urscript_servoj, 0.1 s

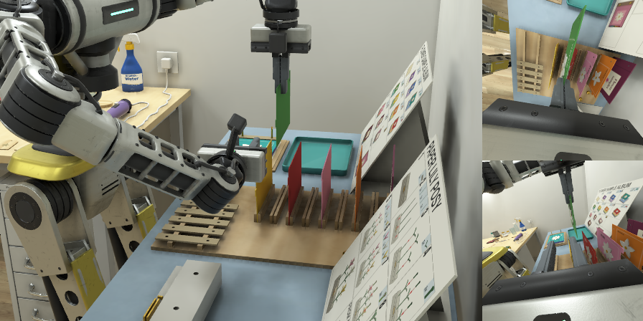R joints 78 44 -116 92 14 56 -132, 386 -35 184, -20 98 0, 98 20 0, 28. L joints 103 39 -94 113 -80 90 -5, 391 125 252, 1 0 -100, 98 20 1, 0. Torso joints 458. Base. Camera 853 -1041 585, -40 84 -36, 91 42 -1
servoj([1.3600, 0.7744, -2.0227, 1.6058, 0.2529, 0.9787, -2.2994]) # right
rq_move(191) # right
servoj([1.7932, 0.6842, -1.6386, 1.9669, -1.3909, 1.5704, -0.0901]) # left
rq_move(254) # left
set_torso([0.458])
set_base([0.000, 0.000, 0.0000])

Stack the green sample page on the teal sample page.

servoj([1.3339, 0.6815, -1.9958, 1.6424, 0.2962, 0.8509, -2.3326]) # right
servoj([1.8051, 0.7902, -1.6365, 2.1091, -1.3793, 1.5761, -0.0527]) # left
rq_move(255) # left
set_torso([0.459])
set_base([0.000, 0.000, 0.0001])
